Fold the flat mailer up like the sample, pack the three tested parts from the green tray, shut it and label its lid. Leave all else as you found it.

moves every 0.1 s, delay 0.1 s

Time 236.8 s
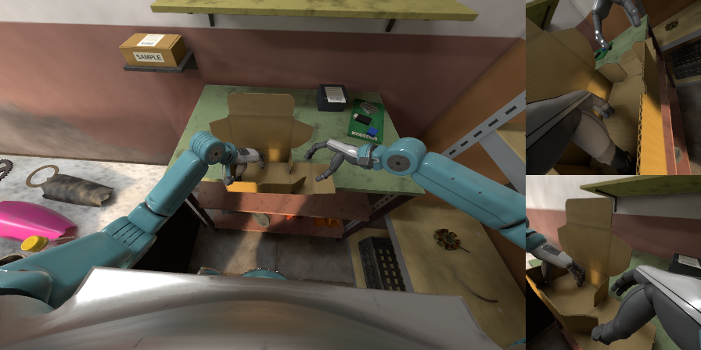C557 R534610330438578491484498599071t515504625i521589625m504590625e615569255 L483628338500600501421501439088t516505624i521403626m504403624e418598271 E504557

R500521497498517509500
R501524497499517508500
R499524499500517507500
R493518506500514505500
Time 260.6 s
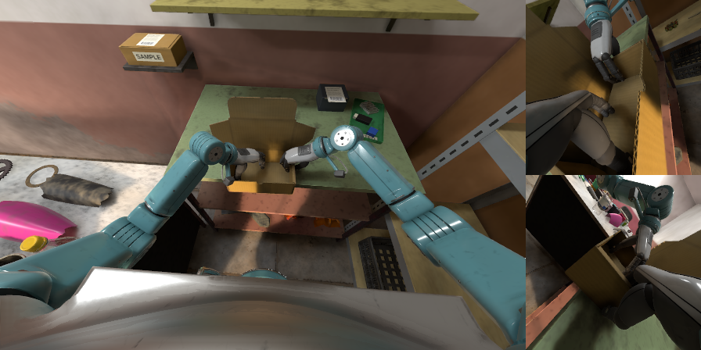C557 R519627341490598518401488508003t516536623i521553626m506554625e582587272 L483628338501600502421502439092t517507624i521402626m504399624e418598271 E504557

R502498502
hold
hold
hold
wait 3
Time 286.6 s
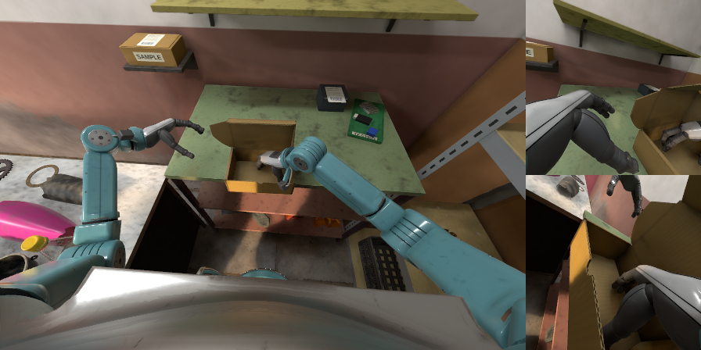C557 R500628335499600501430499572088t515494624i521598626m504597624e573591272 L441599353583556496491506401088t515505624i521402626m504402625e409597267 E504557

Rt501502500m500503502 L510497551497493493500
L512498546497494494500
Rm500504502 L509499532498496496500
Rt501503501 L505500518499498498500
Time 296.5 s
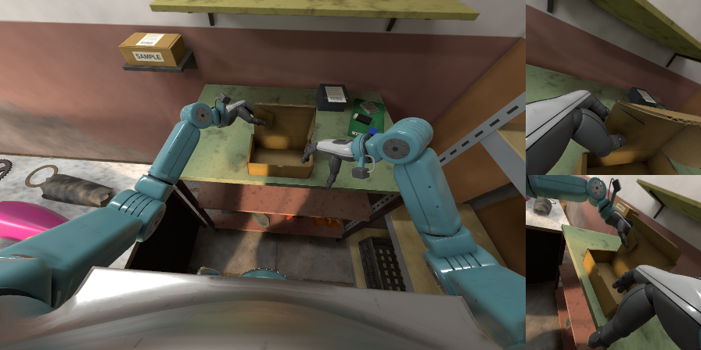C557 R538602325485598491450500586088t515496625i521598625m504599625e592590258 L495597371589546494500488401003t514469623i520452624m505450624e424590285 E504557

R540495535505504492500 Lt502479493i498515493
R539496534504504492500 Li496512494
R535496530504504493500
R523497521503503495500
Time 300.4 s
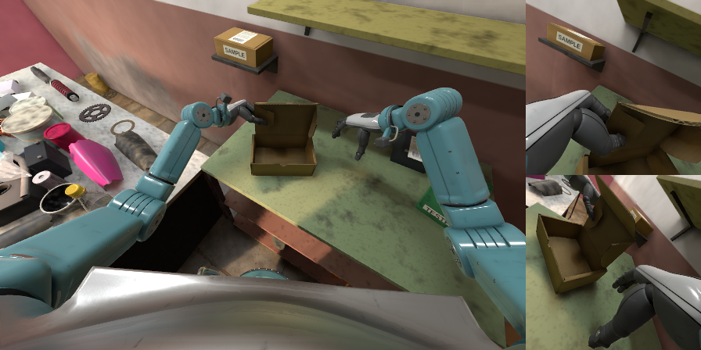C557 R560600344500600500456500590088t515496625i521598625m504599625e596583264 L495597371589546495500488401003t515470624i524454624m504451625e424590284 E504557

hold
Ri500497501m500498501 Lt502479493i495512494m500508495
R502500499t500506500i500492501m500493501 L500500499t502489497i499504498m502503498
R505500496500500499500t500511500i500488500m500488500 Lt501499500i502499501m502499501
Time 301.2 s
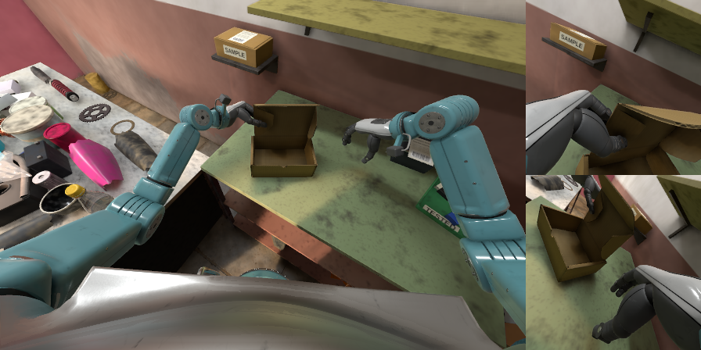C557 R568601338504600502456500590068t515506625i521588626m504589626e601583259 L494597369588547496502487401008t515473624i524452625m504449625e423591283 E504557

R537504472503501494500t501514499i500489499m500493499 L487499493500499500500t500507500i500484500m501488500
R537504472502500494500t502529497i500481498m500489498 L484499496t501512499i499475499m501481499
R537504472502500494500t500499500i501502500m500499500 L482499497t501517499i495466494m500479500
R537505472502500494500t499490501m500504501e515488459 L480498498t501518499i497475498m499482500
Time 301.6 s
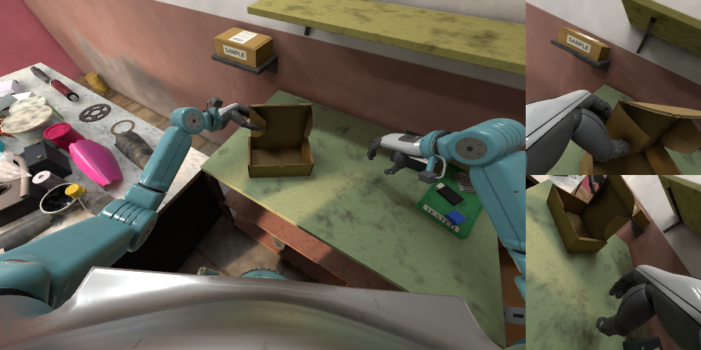C557 R584602327513599506457500590039t516523624i521574624m504580624e611580242 L488596366588547497503487401034t515483624i524434625m505434625e419593280 E504557

R537505472502501494500t499485501i500511501e511490458 L477497497t500516500i498483501m499482501
R537504472503501493500m500502500e507491459 L473497496500501501500t500514500i500490502m500482500
R537504472503500493500e502494460 L474499493502502504500t500514500i500488502m500481500
R537505472502500494500 L478502490505504508500t500511499i500488501m500482500
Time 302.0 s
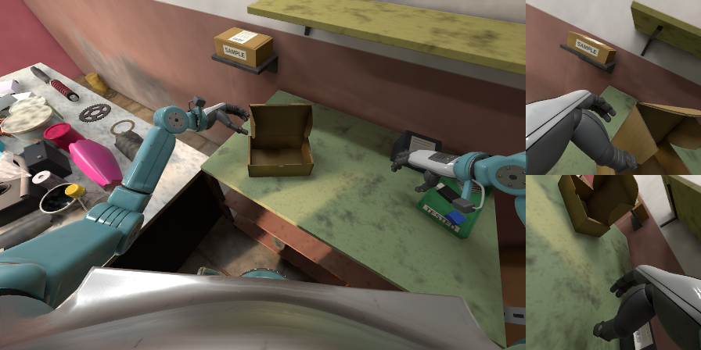C557 R600604315522597511457500590062t515508625i521586626m504586625e616575224 L478595365588548496503488401078t515503624i521409625m504411625e413592277 E504557

R538506472502501494500 L481504486507506511500i500490500m500486500
R538505472502501494500 L483505484508508513500i500493498
R502499499500500500500 L505498502498499497500
hold
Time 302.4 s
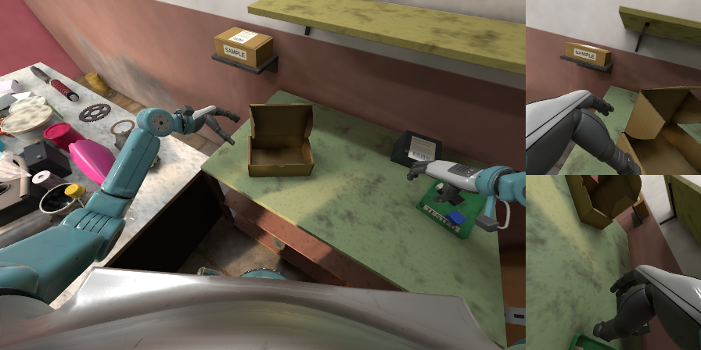C557 R608604309526596512457500590063t515508625i521585626m504586625e616575214 L472597361582557495498494400096t515512623i521398625m504394625e406592275 E504557

R501501500500500500500
hold
R500500500
L501500500
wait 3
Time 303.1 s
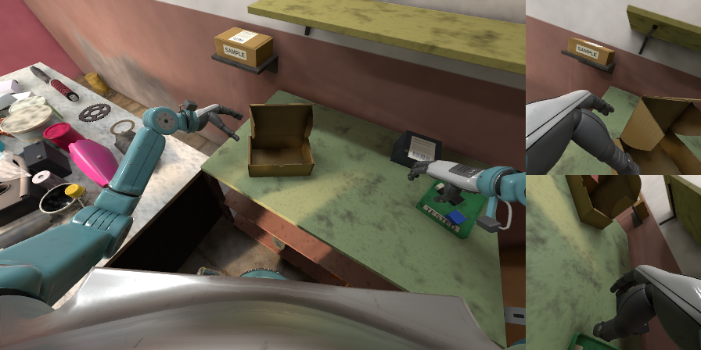C557 R608605309526596512457500590063t515508625i521585626m504586625e616575213 L474596362584554495500492400096t515512623i521399626m504394625e408592275 E504557

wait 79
Re492512503
R501500500e482526507
hold
hold
hold
hold
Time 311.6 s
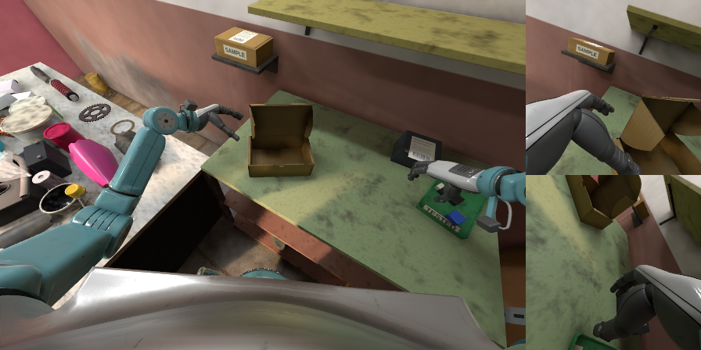C557 R608605309526596512457500590063t515508625i521585626m504586625e615575214 L474596362584554495500492400096t515512623i521399626m504394625e408592275 E504557

hold
R500499501 L498500497501500501500
R497498503500501500500 L494502493502499502500
R490496509500502500500 L485505484505498505500
R482494515500503500500 L479507478508497507500
R478491518500504500500 L481506482506498506500
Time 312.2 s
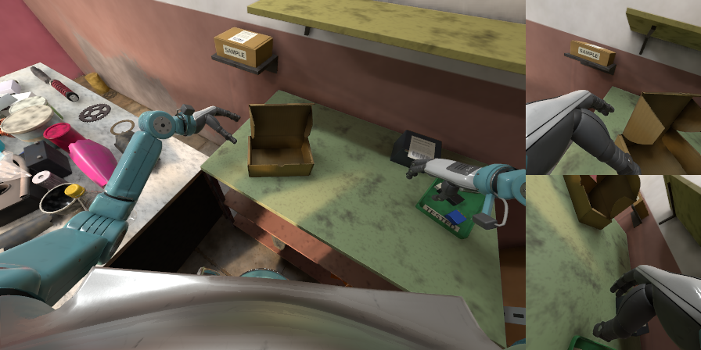C557 R606604311526596512458500591063t515508625i521585626m504586625e615575216 L470597359582557499502496400096t515512623i521399626m504394625e404593271 E504557

R477491519500505500500 L490503490503499503500
R478492519500505500500 L497501496
R480493517500504500500
R485494511
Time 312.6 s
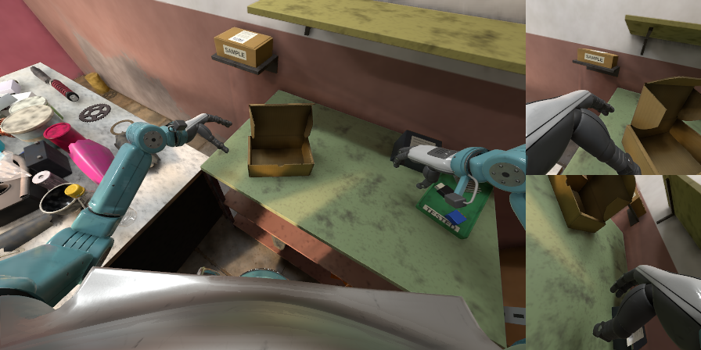C557 R597600319527596510465500594063t515508625i521585626m504586625e617575228 L465599354579561504504502400096t515512623i521399626m504394625e399594264 E504557

R492497506
hold
hold
hold
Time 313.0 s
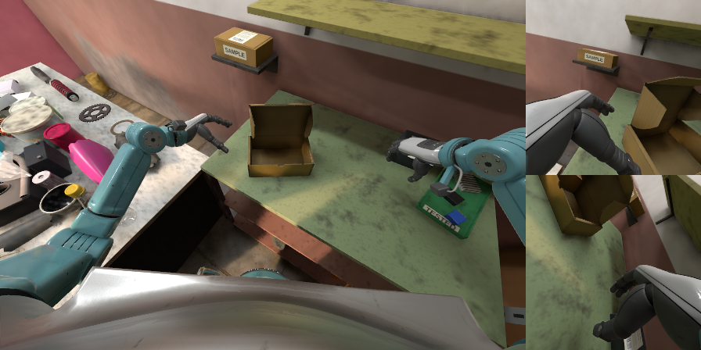C557 R593599322527596509466500594063t515508625i521585626m504586625e616576233 L465599354579561504504502400096t515512623i521399626m504394625e399594264 E504557

Re495507500
Re485519503
R500500500500501500500e476528506
Re471530508
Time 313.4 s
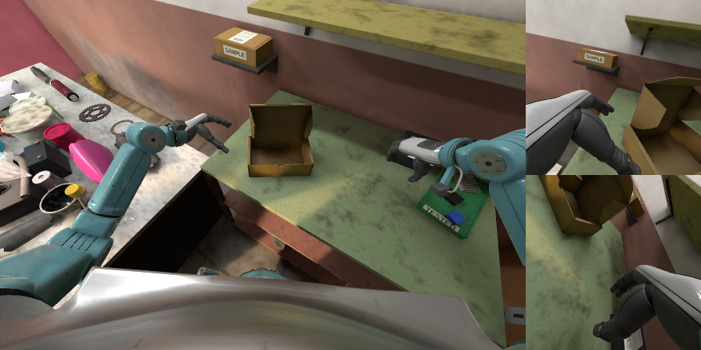C557 R593599322527596509467500594063t515508625i521585626m504586625e610583235 L465599354579561504504502400096t515512623i521399626m504394625e399594264 E504557

Re470528509
Re469526511
Re467523512
Re466520514
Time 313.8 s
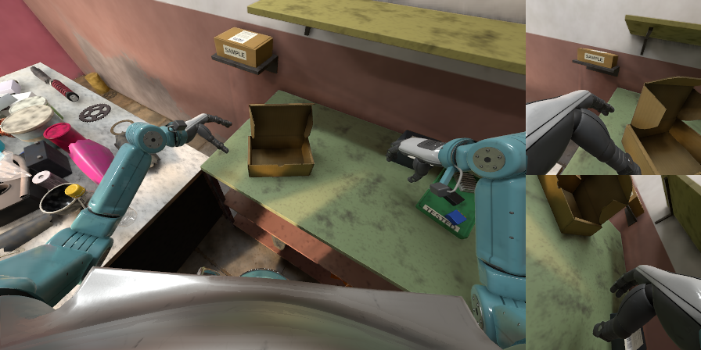C557 R593599322527596510467500594063t515508625i521585626m504586625e597594239 L465599354579561504504502400096t515512623i521399626m504394625e399594264 E504557

Re471515512
hold
hold
hold
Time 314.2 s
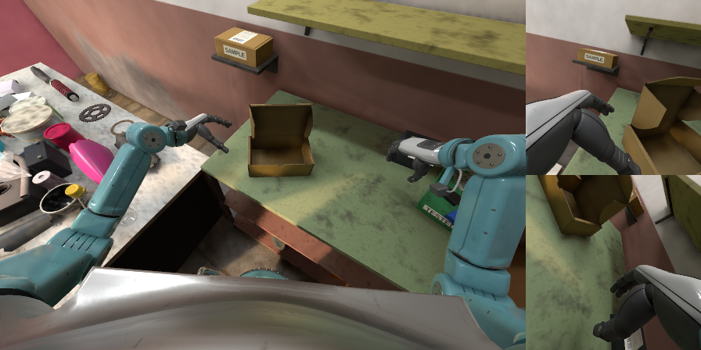C557 R593599322527596509467500594063t515508625i521585626m504586625e589598242 L465599354579561504504502400096t515512623i521399626m504394625e399594264 E504557

hold
R502500499
R507501496501499499500
R517504490501499498500
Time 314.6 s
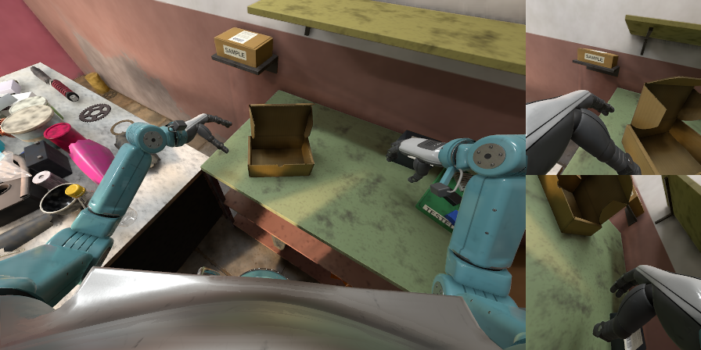C557 R593599322527596510467500594063t515508625i521585626m504586625e589598242 L465599354579561504504502400096t515512623i521399626m504394625e399594264 E504557

R527507484501498497500e506501478
R534509480501498497500e506501474
R536510479501498497500
R537509479502498496500
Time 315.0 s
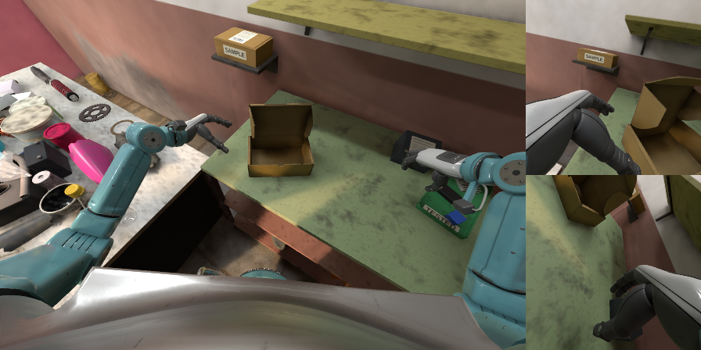C557 R605602315531594512464500593063t515508625i521585626m504586625e592598233 L465599354579561504504502400096t515512623i521399626m504394625e399594264 E504557

R537509478502498496500
R536509478501498496500
R535510480501498496500
R532511482501498497500
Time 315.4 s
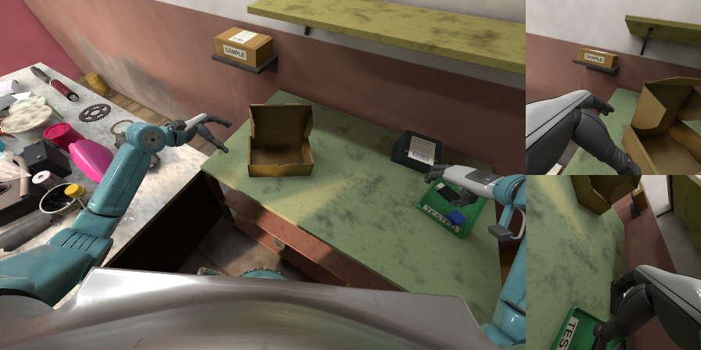C557 R621605306535592515461499592063t515508625i521585626m504586625e594597222 L465599354579561504504502400096t515512623i521399626m504394625e399594264 E504557

R529512483501499497500e498499486
R527512484501499497500e497499489
R526512485501499497500
R525512485501499497500
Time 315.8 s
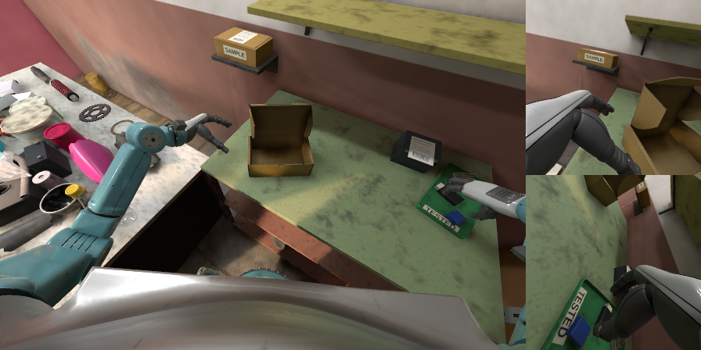C557 R635611298539590518459499591063t515508625i521585626m504586625e594595214 L465599354579561504504502400096t515512623i521399626m504394625e399594264 E504557

R522511487501499498500 L500500500500500501500
R515507491500499498500
R507504496
R502501498
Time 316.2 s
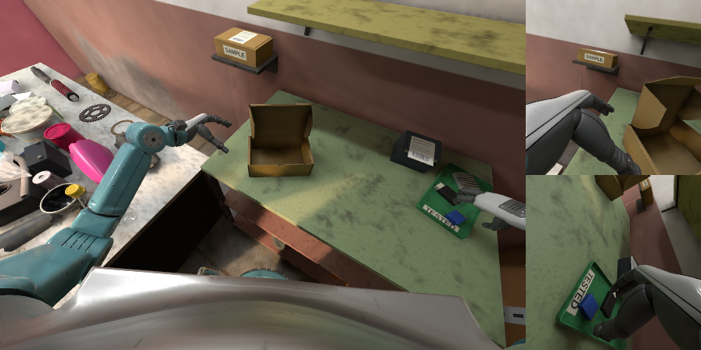C557 R642615294541589519457500590063t515508625i521585626m504586625e595594211 L465599354578562504504502400096t515512623i521399626m504394625e399594264 E504557

hold
R500500500
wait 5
R500501501t500505500i500496500m500495500
R501504502
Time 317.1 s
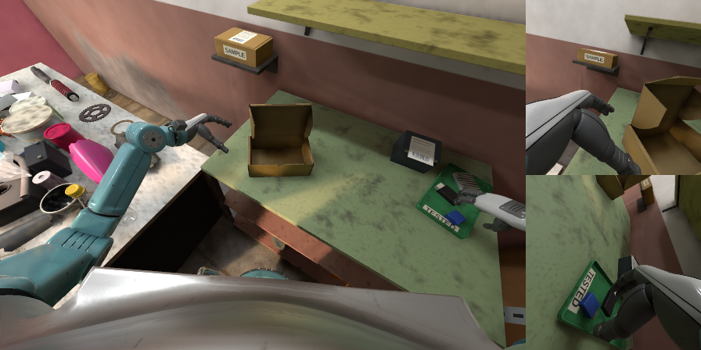C557 R642615294541589519458500591061t515509625i521585626m504585625e595595211 L465599354578562504504502400096t515512623i521399626m504394625e399594264 E504557

R501510503500501500500i500496500m500495500
R502516505t500504500i500495500m500495500
R502519505500501500500t500504500i500495500m500495500
R501518504t500504500i500495500m500495500
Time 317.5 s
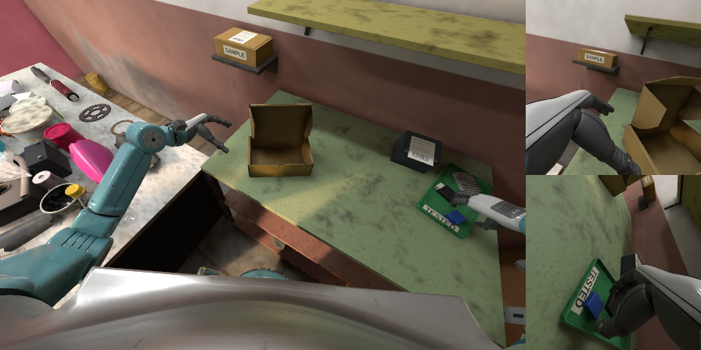C557 R643621295541589519459500591049t515514625i521579626m504578625e593596213 L465599354578562504504502400096t515512623i521399626m504394625e399594264 E504557

R500517502t500504500i500495500m500495500
R500514500t500504500i500495500m500495500
R500509500t500504500i500494500m500495500
R500505500t500505500i500494500m500495500
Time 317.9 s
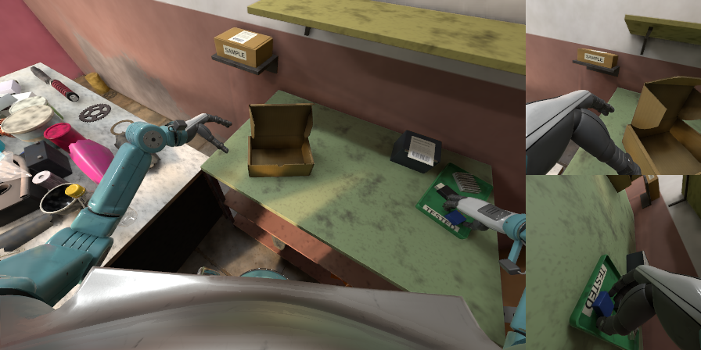C557 R643626296542589519459500591040t515518625i521573626m504572625e592597213 L465599354578562504504502400096t515512623i521399626m504394625e399594264 E504557

R500503500t500505500i500494500m500495500
Rt500505500i500494500m500495500
Rt500501500i501494500m499500500
Rt500504499i501497499m500499499
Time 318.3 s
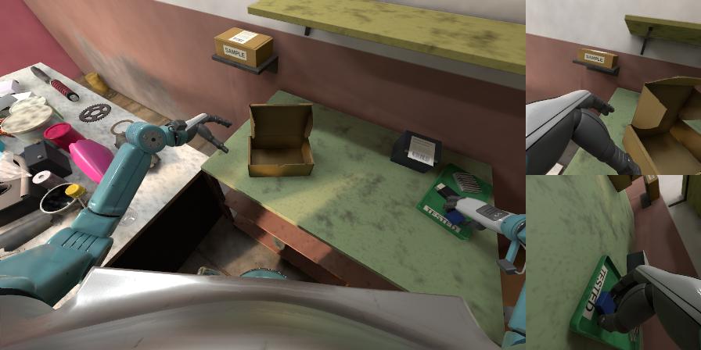C557 R643627296542589519459500591032t515521625i520568626m504568626e592597213 L465599354578562504504502400096t515512623i521399626m504394625e399594264 E504557

Rt500512498i500493498m500497499
Rt501519495i500490496m501494498
Rt501520495i500488497
Rt502520495i500487497m500493498
hold
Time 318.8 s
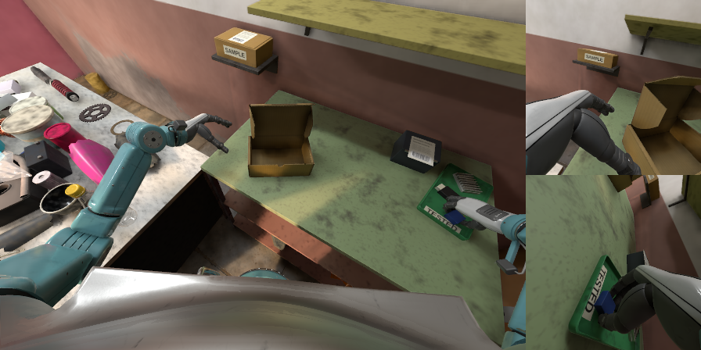C557 R643627296542589519459500591029t515524624i521568625m504568625e592597213 L465599354578562504504502400096t515512623i521399626m504394625e399594264 E504557

hold
R500501499
R500498499
R499490498e500500501
